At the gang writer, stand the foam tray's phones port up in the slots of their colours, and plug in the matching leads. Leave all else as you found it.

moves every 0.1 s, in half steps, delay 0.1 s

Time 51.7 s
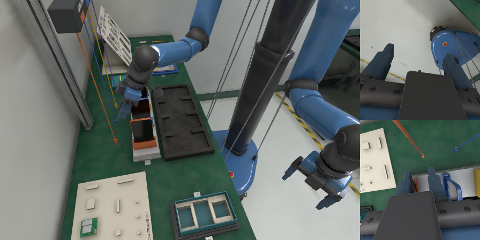C547 R448632378455588486479505598031e521594451 L592638310500600500440500580094e606603385

R443544489
R461552493
R475558495
R485564496
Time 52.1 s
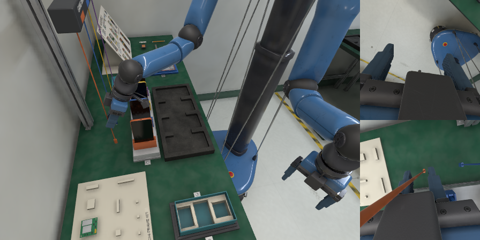C547 R437643375455588486479505598031e514590447 L592638310500600500440500580094e606603385

R490568498
R496570500
R500572500
R500566500
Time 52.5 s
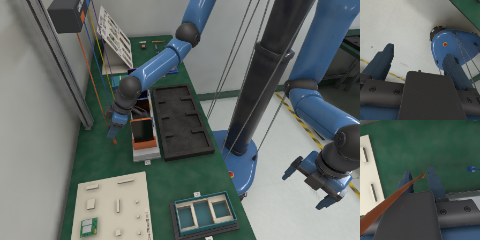C547 R435658375455588486479505598031e511587444 L592638311500600500440500580094e606603385

R503554501
R501536502
R503522501
R503510501
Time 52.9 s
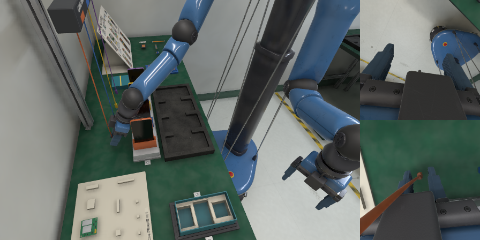C547 R435669375455588486479505598031e507583440 L592638310500600500440500580094e606603385

R500502500
hold
R500498500
hold
R500500500500500500470
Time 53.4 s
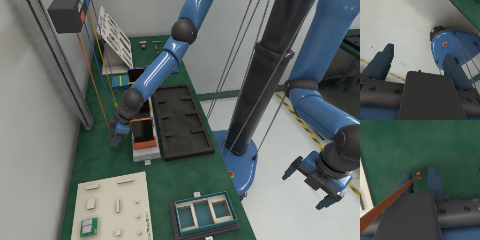C547 R436670375455588486479505598031e507582439 L592638310500600500440500580094e606603385

hold
hold
hold
hold
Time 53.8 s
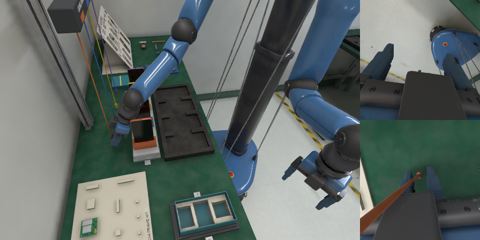C547 R435670375455588486479505598019e507582439 L592638310500600500440500580094e606603385

hold
hold
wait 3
R500482500
R500464500
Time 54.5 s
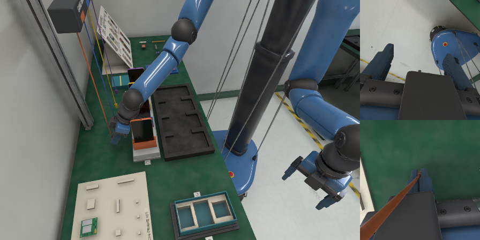C547 R435670375455588486479505598006e507582439 L592638310500600500440500580094e606603385

R500444500
R503428501
R507416501
R513412498502500499500
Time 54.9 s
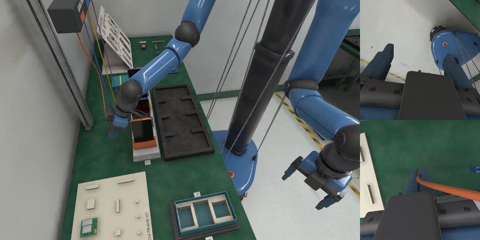C547 R436658375455588486479505598006e511587444 L592638310500600500440500580094e606603385

R521412494
R532416493503500501500
R546422490504500500500
R557430489
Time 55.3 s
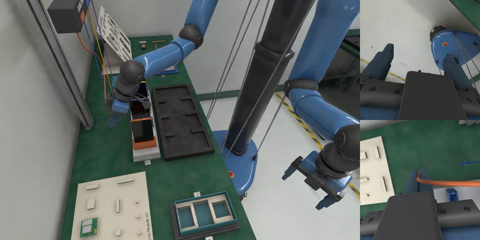C547 R440639374455588486479505598006e515590446 L592638310500600500440500580094e606603385

R567438486504502500500
R574448487
R580466489504500500500
R577482493
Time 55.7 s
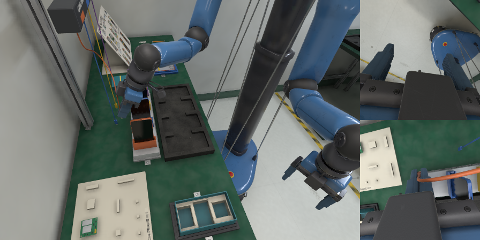C547 R455624371455588488479502598006e520591445 L592638310500600500440500580094e606603385

R563496495
R542506499502500499500
R521506501
R506502499
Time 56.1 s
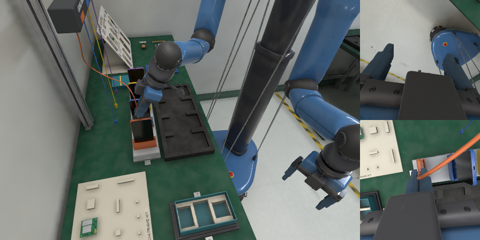C547 R469623370455589490479500598006e526593446 L592638310500600500440500580094e606603385

hold
hold
hold
hold
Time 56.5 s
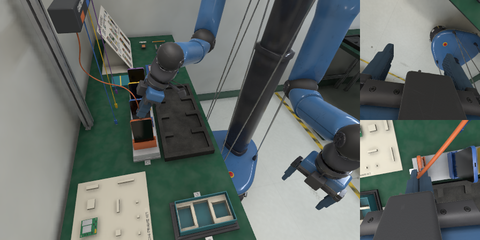C547 R469623370455589490479500598006e527593446 L592638310500600500440500580094e606603385

hold
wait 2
R500504500
R500508500
R501508502
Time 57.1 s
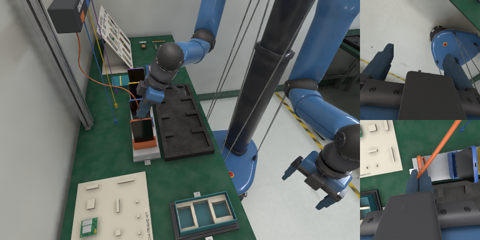C547 R469624370455589490479500598006e527593446 L592638310500600500440500580094e606603385

R501508502
R500508500
R500508500
R501512502502500499500
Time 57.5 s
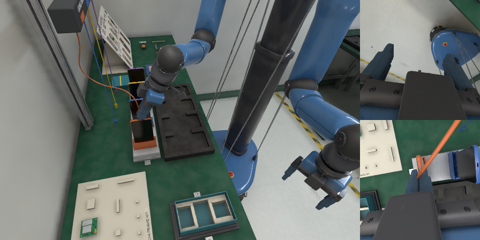C547 R469625370455589490479500598006e527594447 L592638311500600500440500580094e606603385

R501518502
R500522500503500496500
R499526503
R499524503
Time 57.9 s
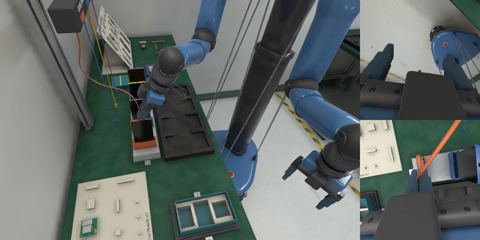C547 R469626370455589490479500598006e527593446 L592638311500600500440500580094e606603385

hold
hold
hold
R499510503501500497500
R499502503500500500500
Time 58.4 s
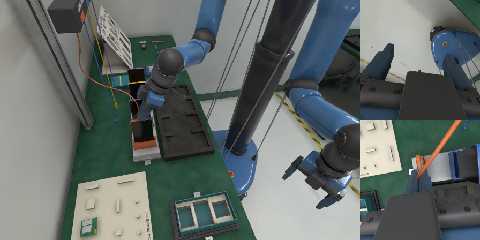C547 R469627370455589490479500598006e527594447 L592638311500600500440500580094e606603385

R501498502
R501496502
hold
R500494500
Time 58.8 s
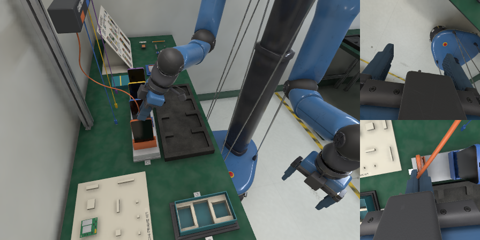C547 R469627370455589491479500598006e527594447 L592638310500600500440500580094e606603385

R500496500
hold
hold
R500500500
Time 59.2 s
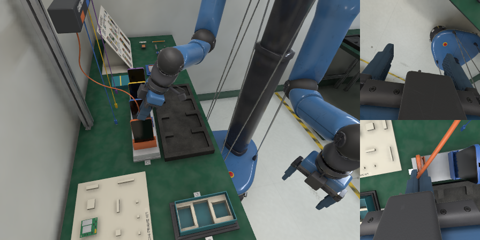C547 R469627370455589490479500598006e527594447 L592638310500600500440500580094e606603385

R500502500500500500524
R501502502
hold
hold
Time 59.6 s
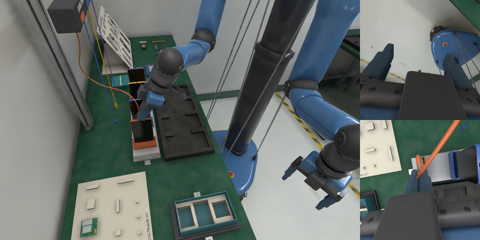C547 R469627370455589490479500598006e527594447 L592638310500600500440500580094e606603385

hold
hold
hold
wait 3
R515492504
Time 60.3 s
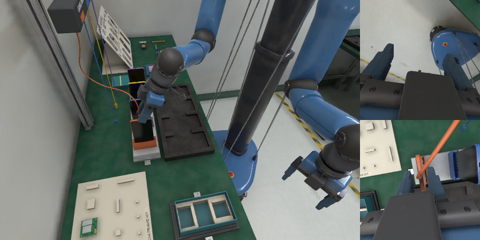C547 R469627370455589491479500598030e527594447 L592638310500600500440500580094e606603385

R527482509
R532472520
R529466535498500501500
R505470558497502499500
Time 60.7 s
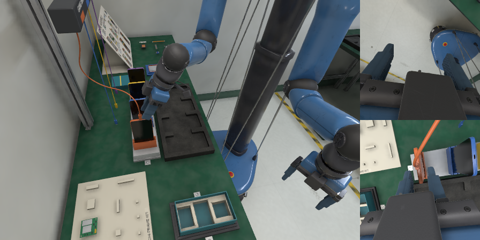C547 R473625372455589490479500598030e529595449 L592638310500600500440500580094e606603385

R479480578497502499500
R455492590497500499500
R443504591496500500500
R434516582
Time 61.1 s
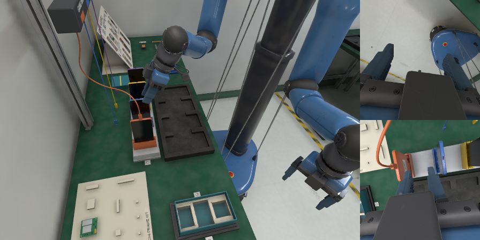C547 R471619388455589488479503598030e531599460 L592638310500600500440500580094e606603385

R430526571498500501500
R426534548
R422540528
R419542507
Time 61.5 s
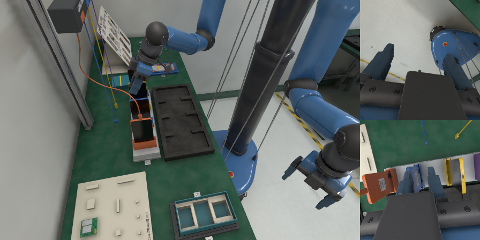C547 R455624404455588486479505598030e530601469 L592638311500600500440500580094e606603385

R420544493
R428544487
R440546488
R456554488
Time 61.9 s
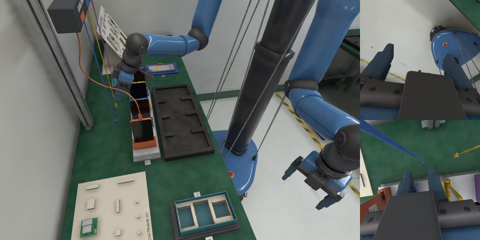C547 R438634404455588487479505598030e522599465 L592638310500600500440500580094e606603385

R470560490498500501500
R481566494
R489572496
R495574498
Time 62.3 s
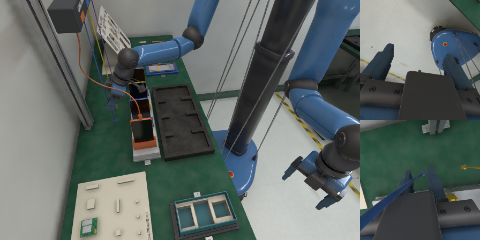C547 R430648402455588486480505598030e517597463 L592638310500600500440500580094e606603385

R499572498
R502564499
R502554499
R502536499
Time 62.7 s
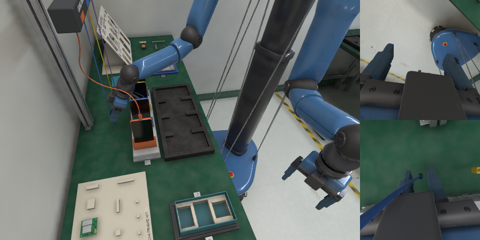C547 R429664402455588486480505598030e515596461 L592638310500600500440500580094e606603385

R502520499
R502508499
hold
hold
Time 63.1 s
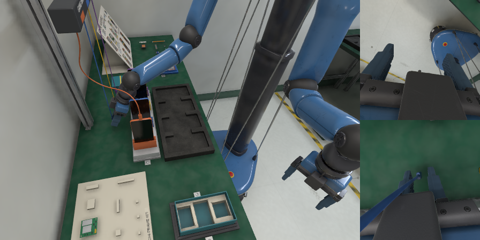C547 R430670402455588486480505598030e514595460 L592638310500600500440500580094e606603385

R500500500
hold
R500500500500500500471
hold
hold
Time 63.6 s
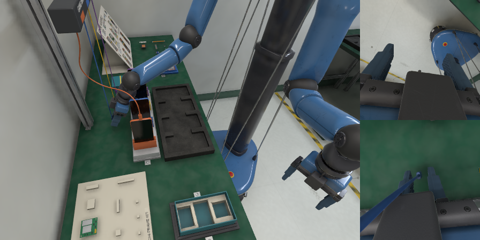C547 R430670402455588486480505598030e514595460 L592638310500600500440500580094e606603385

hold
hold
hold
hold
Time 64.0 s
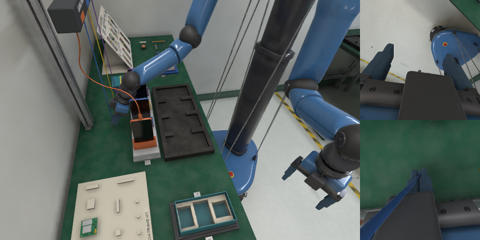C547 R430670402455588486480505598006e514595460 L592638310500600500440500580094e606603385

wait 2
R500482500
R500464500
R500442500
R502426499
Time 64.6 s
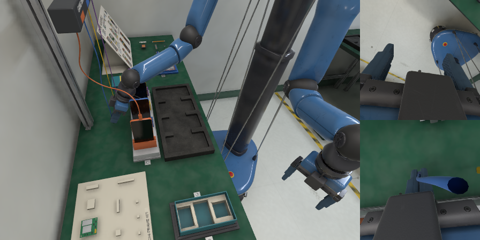C547 R430666402455588486479505598006e515596461 L592638310500600500440500580094e606603385

R506416499
R511414499503500501500
R522412495
R534416492
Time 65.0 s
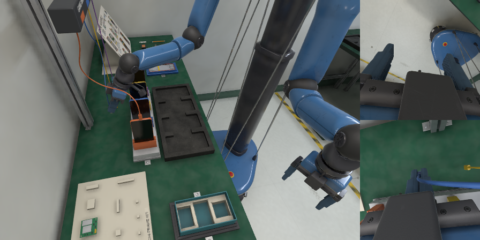C547 R431648402455588486479505598006e518597463 L592638311500600500440500580094e606603385

R546422490504500498500
R557428489
R569438486504500500500
R576450486
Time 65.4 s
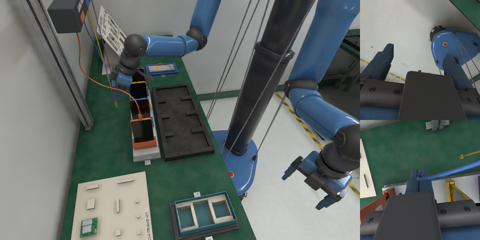C547 R441630400455588487479503598006e522598463 L592638310500600500440500580094e606603385

R580466489504500500500
R577482493
R562498498
R542506499502500499500
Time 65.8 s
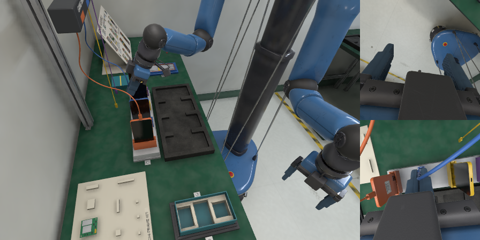C547 R458622397454588490479501598006e528600464 L592638310500600500440500580094e606603385

R522506500
hold
hold
hold
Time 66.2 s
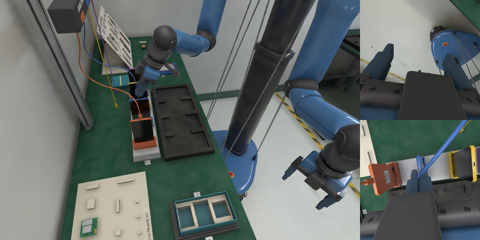C547 R464623397455589490479500598006e531601465 L592638311500600500440500580094e606603385

hold
hold
hold
hold
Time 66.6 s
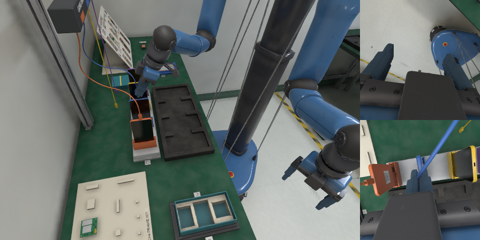C547 R464623397455589490479500598006e531601465 L592638310500600500440500580094e606603385

R500504500
R500508500
R500508500
R500508500
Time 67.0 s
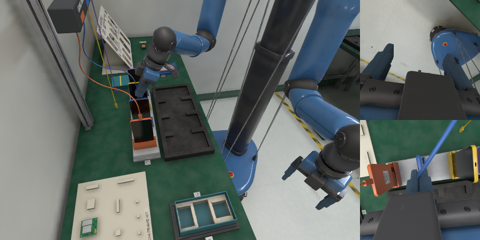C547 R464624397455589491479500598006e531601465 L592638310500600500440500580094e606603385

R500508500
R500508500
R500512500501500497500
R500518500
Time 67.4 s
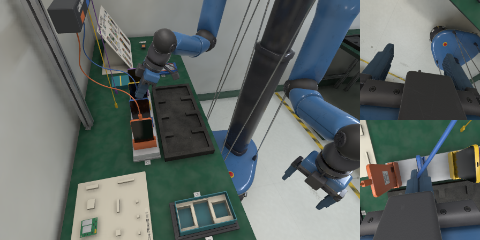C547 R464625397455589490479500598006e531601466 L592638311500600500440500580094e606603385

R501522502
R499526503503500496500
hold
hold
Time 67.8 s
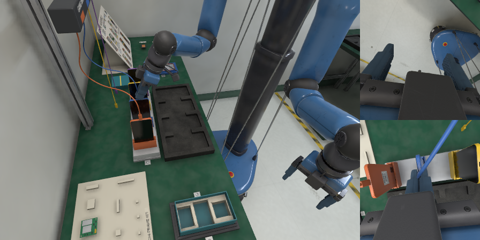C547 R464627397455589490479500598006e531601466 L592638311500600500440500580094e606603385

hold
R499510503501500497500
R501502502502500499500
R501498502
R500496500500500500500
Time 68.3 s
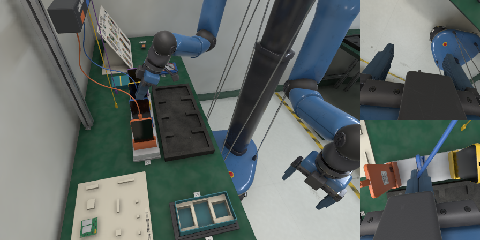C547 R464627397455589491479500598006e531601466 L592638311500600500440500580094e606603385

R500494500
hold
hold
hold
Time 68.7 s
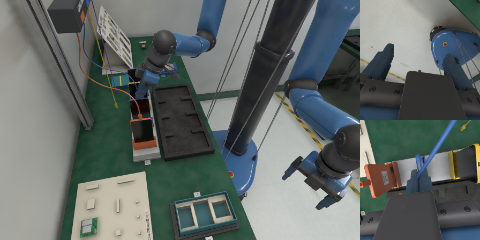C547 R464626397455589491480500598006e531601466 L592638310500600500440500580094e606603385

hold
R500502500
R500504500500500500524
hold
hold
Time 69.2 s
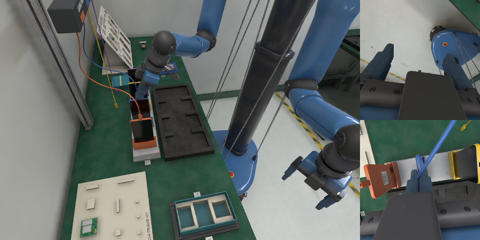C547 R464627397455589491480500598006e531601466 L592638310500600500440500580094e606603385

hold
hold
hold
hold
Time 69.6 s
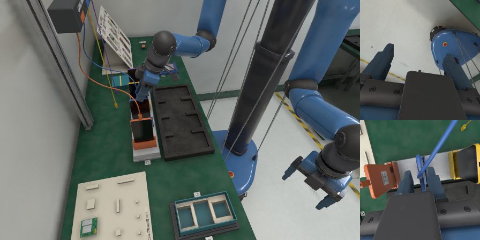C547 R464627397455589491480500598030e531601466 L592638310500600500440500580094e606603385

hold
R513492504
R528482511
R533474521
R529468535498500501500
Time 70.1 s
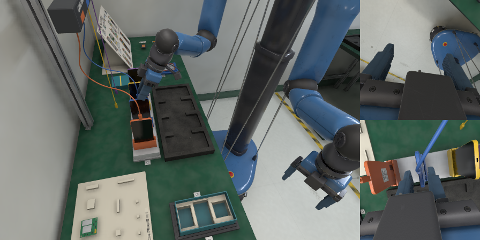C547 R467625398455589491480500598030e533601467 L592638310500600500440500580094e606603385

R506470557497500499500
R478478576497500499500
R456492587496500500500
R445506590
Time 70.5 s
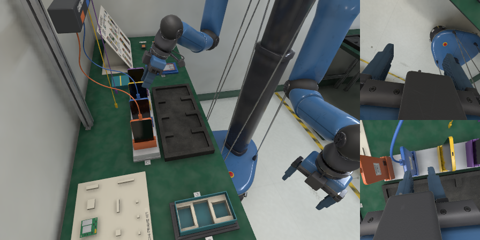C547 R468619410455589489479502598030e536603474 L592638310500600500440500580094e606603385

R435516584498502501500
R429526572498502501500
R424536549498500501500
R420540527
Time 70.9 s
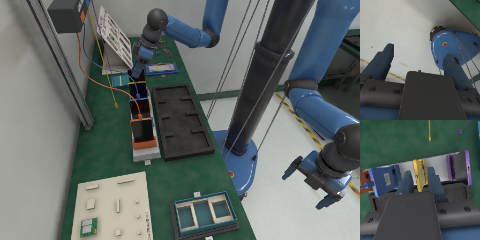C547 R454622429455588487480504598030e538604481 L592638311500600500440500580094e606603385

R419542507
R422544492
R428546487
R439548486
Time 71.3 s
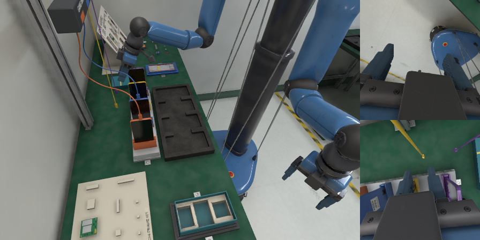C547 R437632432455588486479505598030e530603477 L592638310500600500440500580094e606603385

R456554488
R469560491
R481568494
R488572495
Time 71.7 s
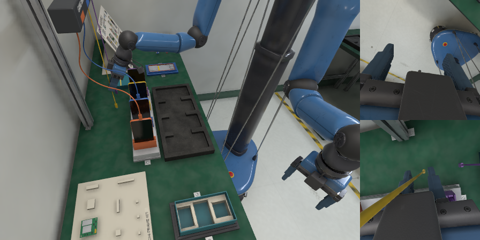C547 R426644430455588487480505598030e523601474 L592638310500600500440500580094e606603385

R494574496
R498574496
R501566497
R502554499
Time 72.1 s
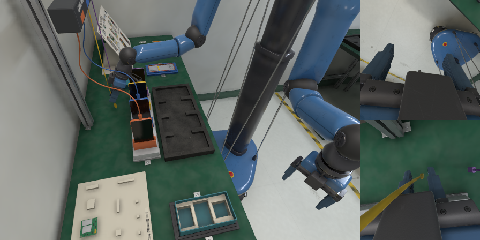C547 R424660429455588487480505598030e521600474 L592638311500600500440500580094e606603385

R502536499
R502520499
R502508499
R500502500
